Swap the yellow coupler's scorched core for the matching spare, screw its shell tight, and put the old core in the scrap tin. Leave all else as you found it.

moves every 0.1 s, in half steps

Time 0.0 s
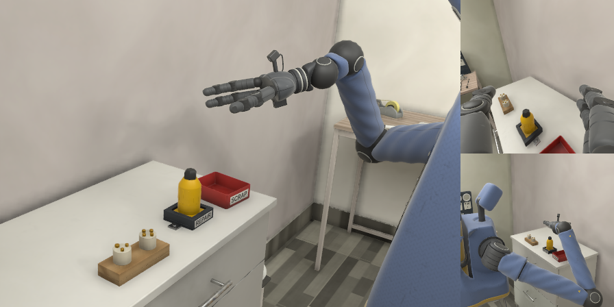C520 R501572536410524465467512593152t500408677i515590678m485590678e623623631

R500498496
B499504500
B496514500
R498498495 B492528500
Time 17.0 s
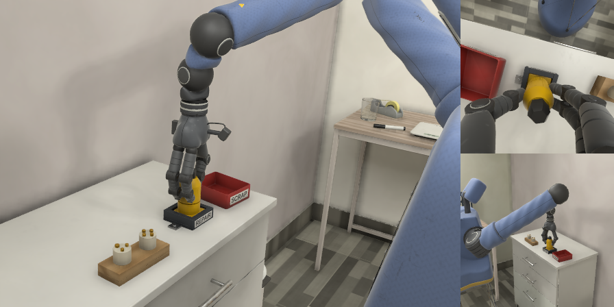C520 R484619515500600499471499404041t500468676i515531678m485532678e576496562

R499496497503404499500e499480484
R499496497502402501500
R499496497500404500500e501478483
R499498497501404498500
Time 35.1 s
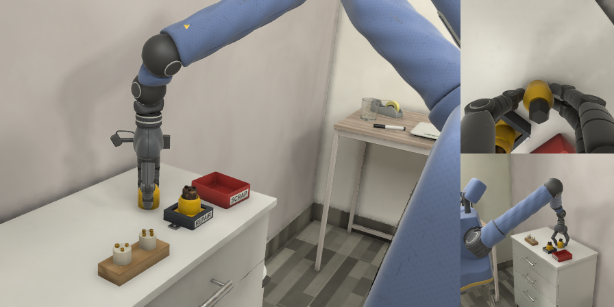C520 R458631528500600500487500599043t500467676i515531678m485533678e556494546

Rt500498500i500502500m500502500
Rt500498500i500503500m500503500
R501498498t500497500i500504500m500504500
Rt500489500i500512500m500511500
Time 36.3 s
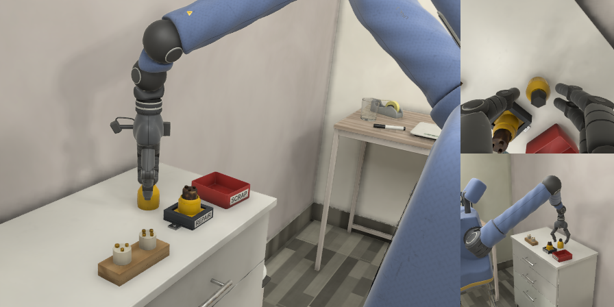C520 R458621528500600500486500599065t500456676i515543678m485544678e558489544

R512412492t500503500i500497499m500497500
R534426483t500512498i500490498m500490498
R561454467t500505500i500495500m500495500
R582478456m500495500
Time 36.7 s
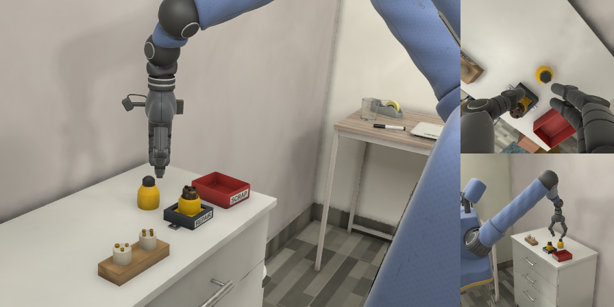C520 R465609524499600500486500599048t500465676i515535677m485535677e568480543

R590490451t500500501i500500501m500500501
R580500455t500512497i500491498m500491498e549486518
R559512468499502497500t500501500i500498500m500498500e528496515
R536526479t500506499i500494499m500495499e509510515
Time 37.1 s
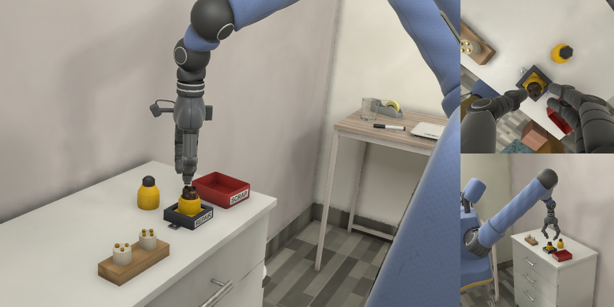C520 R483609515500600500487500599038t500470675i515530677m485530677e579477546

R518540489t500495502i500503501m500502501e492522518
R508540493t500496501m500502501e486522516
R502532495500500500500
R500522496t500505500i500496500m500496500
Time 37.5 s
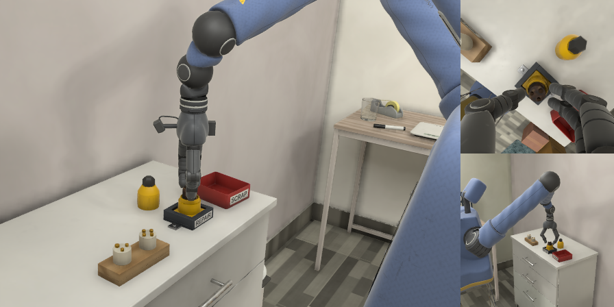C520 R485618515500600500487500599043t500467677i515532678m485532678e577480549

R501512498t500505500m500495500
Rt500505500i500495500m500495500
Rt500505500i500495500m500495500
R499498497t500505500i500495500m500495500
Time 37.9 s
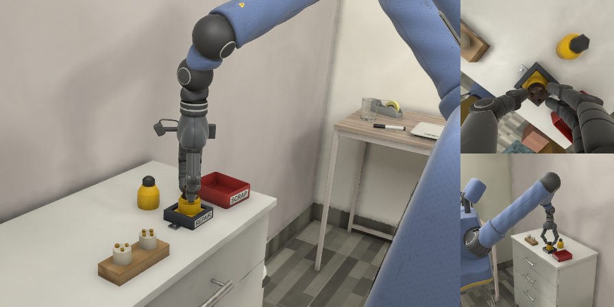C520 R485619515500600500487500599032t500472677i515527678m485527678e576481549

Rt500505500i500495500m500495500
Rt500499500i500495500m500495500
Ri500501500m500495500
Rt500506498i500496499m500497499
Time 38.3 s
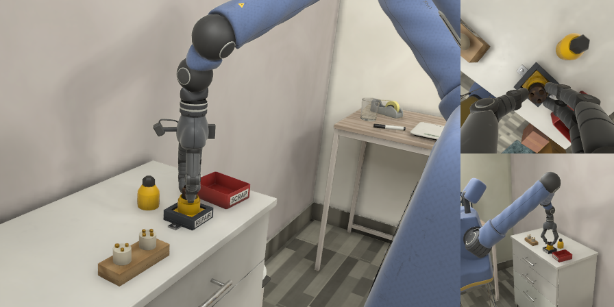C520 R484619515500600500487500599027t500473677i515524678m485521678e576482549

R501492498t500519493i500489496m500491496
R500478496t500524491i500484495m500487495
R501460498t500521492i500484494m500486495
R504442502t500519493
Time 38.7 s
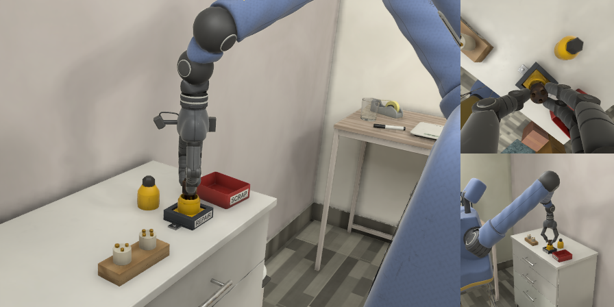C520 R485613515500600500487500599022t500477676i515523678m485521678e578480548

R513444519i500483494m500485495
R527460547t500520492m500485494e549484509
R539480573i500482494m500484494e558494522
R547490585t500521491i500482493e561502530
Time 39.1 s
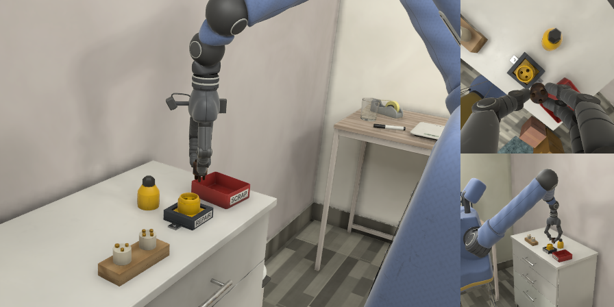C520 R491606527500600500487500599022t500477676i515523678m485521678e589476550

R548500588i500481493e558514537
R546510583t500523490i500480492m500482493e553538557
R540518571t500526488i500478491m500480492e543544555
R532524554t500527488i500477491e529534537
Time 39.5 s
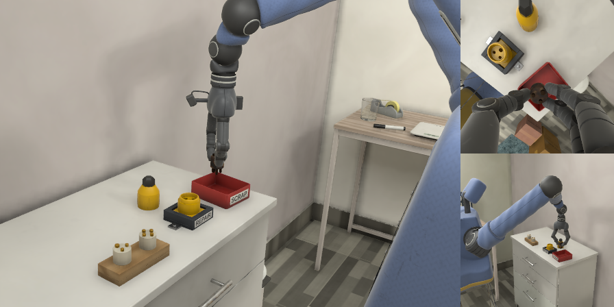C520 R500610544500600499487501599022t500478676i515523678m485521677e601482560

R521520536e515524525
R512516521e507526523
R508510512e504528524
R506506507e503528523
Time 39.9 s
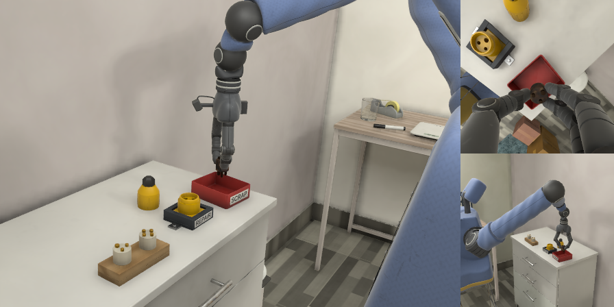C520 R503613549500600500487500599022t500478676i515523678m485521677e604487565

Re501520516
hold
hold
hold
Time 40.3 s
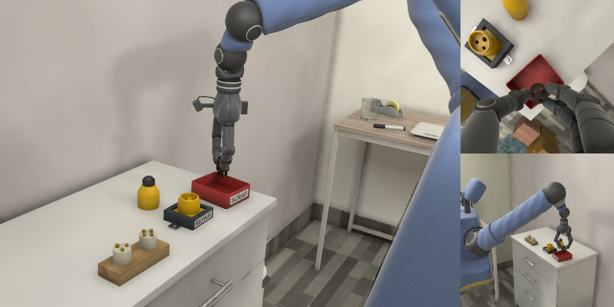C520 R503613549500600500487500599022t500478676i515523678m485521677e605489567

R500508496
R500520496
R497532492
R496536489
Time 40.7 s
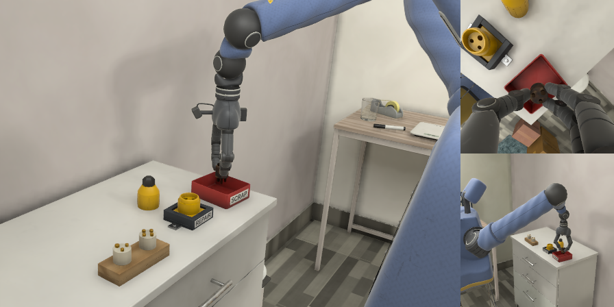C520 R502619548500600500487500599022t500478676i515523678m485521677e603491568

R497534492
R498526495
R500520496
R500514496t500520492i500482494m500484494
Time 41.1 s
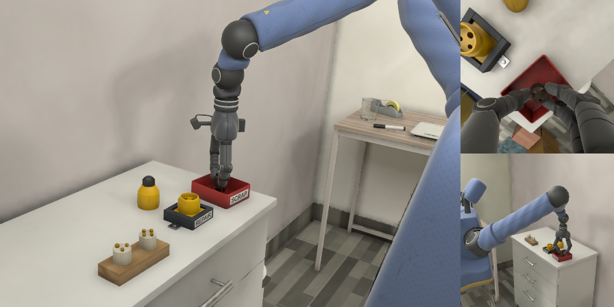C520 R502625548500600500487500599022t500478676i515523678m485521677e600494570

R501508498t500507498i500494498m500495498
R501504498t500499500i500501500m500501500
Rt500498500i500502500m500502500
Rt500497500i500503500m500503500
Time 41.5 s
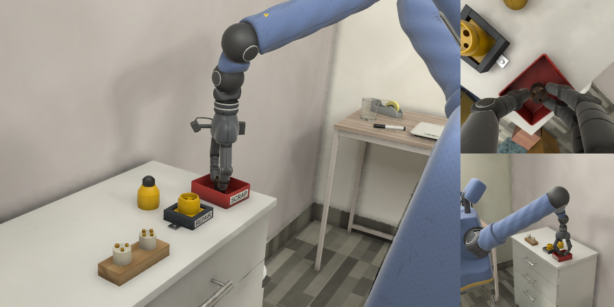C520 R502626548500600500487500599027t500475676i515525678m485523678e600495570

Rt500497500i500503500m500503500
Rm500503500
R499496497
R499486497t500499500m500502500
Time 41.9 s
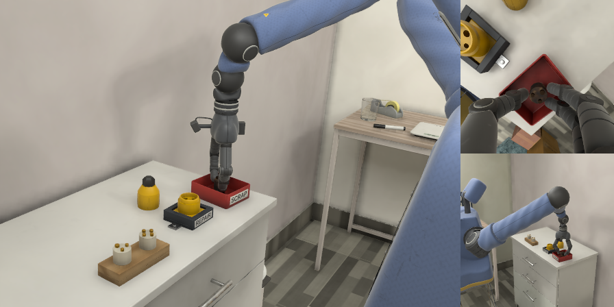C520 R502626548500600500487500599032t500472676i515528678m485526678e600495570

R499472497t500499500m500502500
R502450496t500499500e512476488
R500432496t500497500i500502500m500503500e517466481
R495422487500498500500m500502500
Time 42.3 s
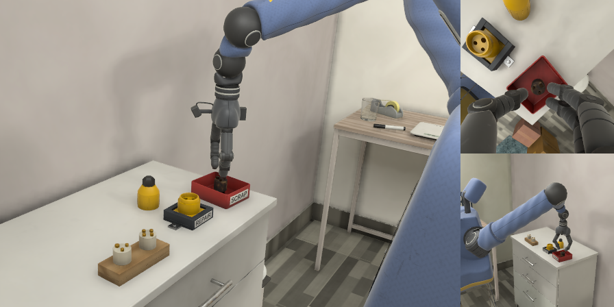C520 R502615547499600500487500599036t500470676i515528678m485529678e603490568

R488428473500496500500
R476448452501494498500
R465472431501490498500
R459494416500488500500e444488472
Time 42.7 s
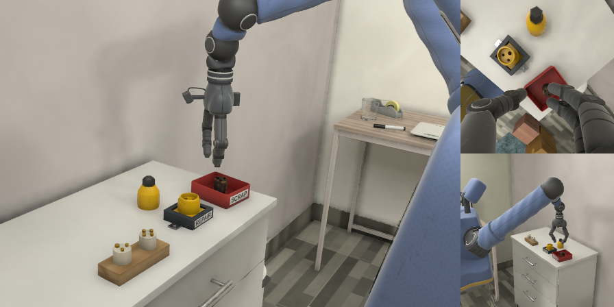C520 R496606536500600500481500598038t500469676i515529678m485529678e599484562

R457504406500488500500
R455508400500486500500
R453508401500486500500
R454508402497486501500
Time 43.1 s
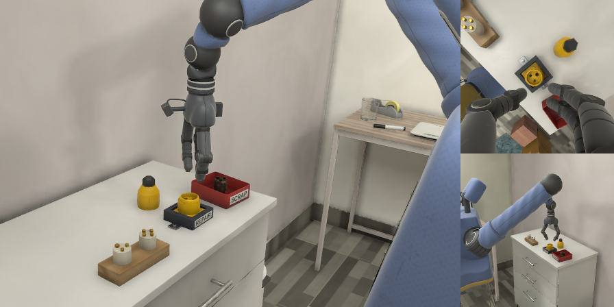C520 R487608516500600501472499596038t500469676i515529678m485529678e584482554

R454508402497486501500e433502465
R454508402499486502500e430500457
R454508400500486500500e429502454
R454508402500486500500e430508457
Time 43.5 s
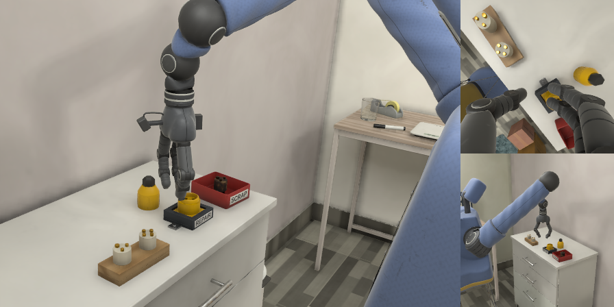C520 R477610495501600501462500592038t500469676i515529678m485529678e568482545

R453508401499486502500e429508452
R453508401497488501500e432508451
R455508400497488501500
R456508403499486502500
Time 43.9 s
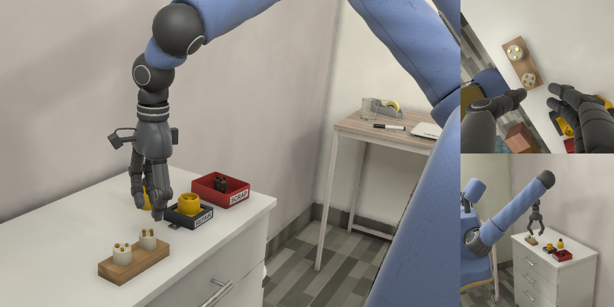C520 R467612475500600500453500588038t500469676i515529678m485529678e553483533

R456508408500486500500
R461508416500488500500
R470506431499490502500
R478502452499494502500
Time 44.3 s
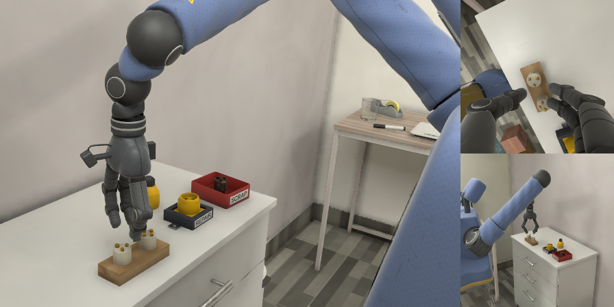C520 R459614459500600500446500584038t500469676i515529678m485529678e542485521

R485500469499496502500
R493500481
R496500489
hold
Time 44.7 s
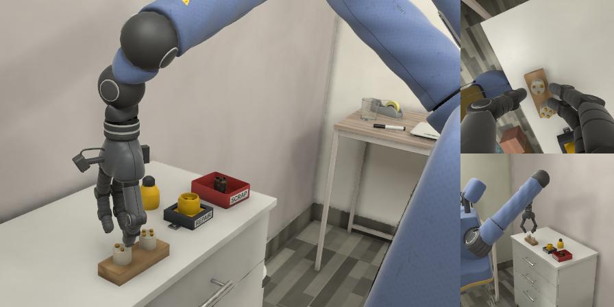C520 R457614456500600500445500584038t500469676i515529678m485529678e539485518

hold
hold
R502498496
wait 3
R501510498
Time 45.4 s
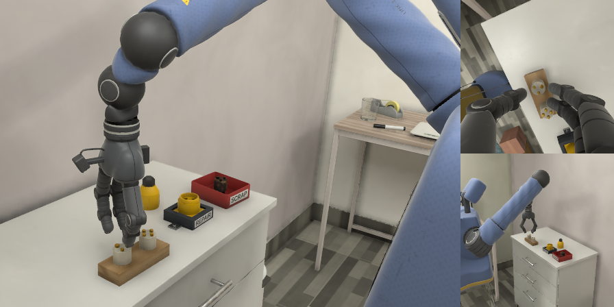C520 R457614456500600500445500584038t500469676i515529678m485529678e539485518

R501522498
R501534498
R501538498
R501530498
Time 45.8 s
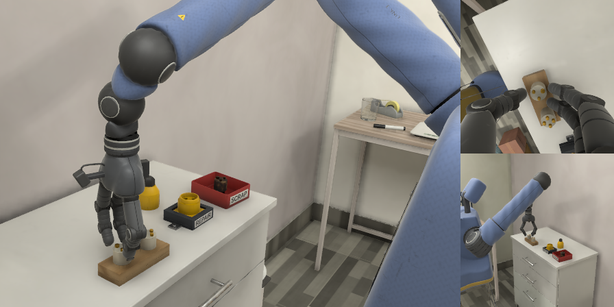C520 R457622456500600500445500584038t500469676i515529678m485529678e536489519

R501520498t500504500i500496500m500496500
R501510498i500495500
R501506498t500505500i500495500m500496500
Rt500504500i500495500m500496500
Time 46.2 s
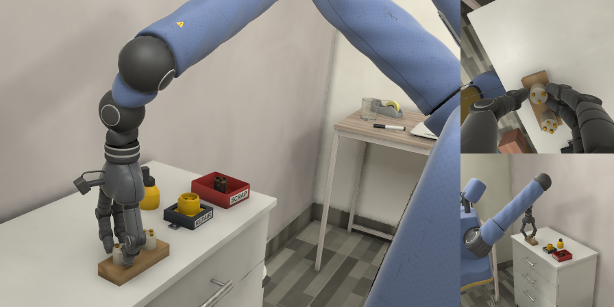C520 R457624456500600500445500584029t500474676i515525678m485525678e535491519

Rt500504500i500495500m500496500
Rt500504500i500495500m500496500
R501498498t500501500i500499500m500499500
Rt500511496i500492497m500493497
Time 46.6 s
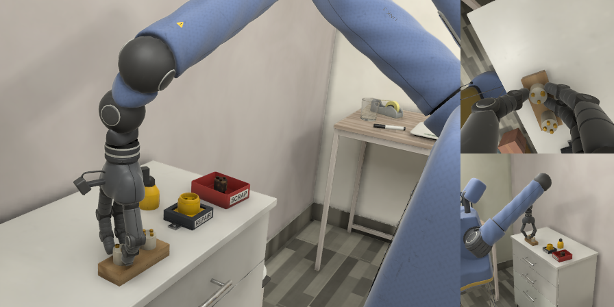C520 R457624456500600500445500584026t500475677i515523679m485524678e535491519

Rt500521491i500484493m500485494
R501496498t500528487i500478491m500479492
R501484498
R501466498i500478492
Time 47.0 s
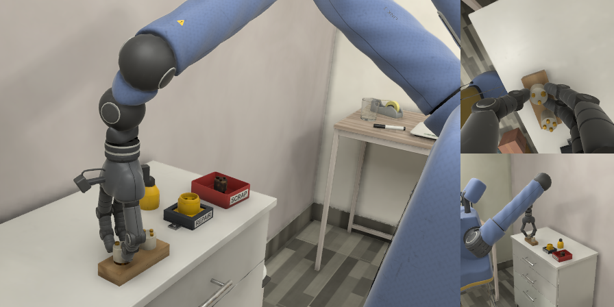C520 R458622456500600500445500584022t500477675i515521678m485522677e535490519

R501442498e522468490
R503428503
R511430520500502500500
R520444542501506498500
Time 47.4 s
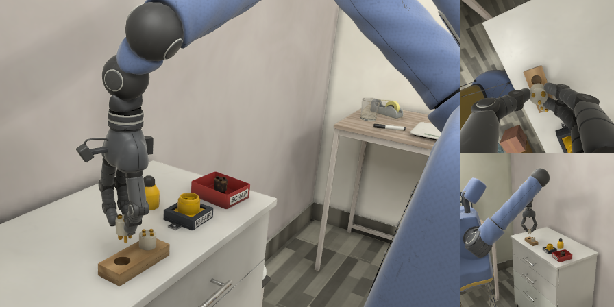C520 R459609459499600500446500584022t500477675i515521678m485522677e542483519

R531470571501508498500
R543492590500510500500
R546504600500512500500
R547504599500514500500
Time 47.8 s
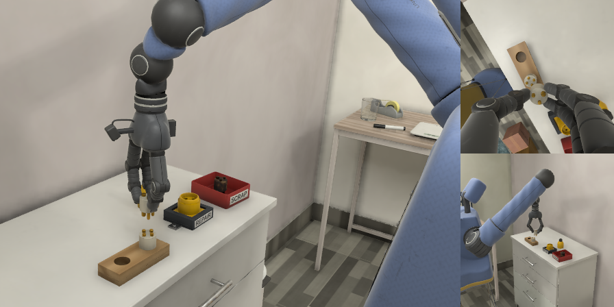C520 R468607478499600500453500588022t500477675i515521678m485522677e554481531

R546504598501514498500e560504561
R546504598501512498500e561502554
R544504597501512498500
R545504595503512499500
